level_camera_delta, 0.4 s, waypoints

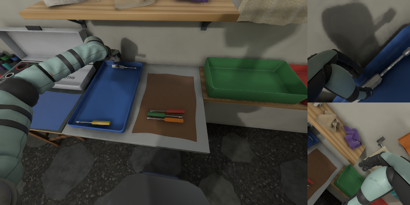R 123 -90 100, 0 100 0, 14 0 99, 81, tips 13 -10 103, 18 89 104, 3 90 105. L -220 412 554, 2 99 14, -14 14 -98, 30, tips 12 -18 105, 18 -60 105, 3 -60 105. Base. Head 9 41. Camera 454, -3 83 55, 100 4 0

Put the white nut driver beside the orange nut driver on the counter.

R500500499 L501521501500500500501t500500500i500500500m500500500 B500500500 E499500
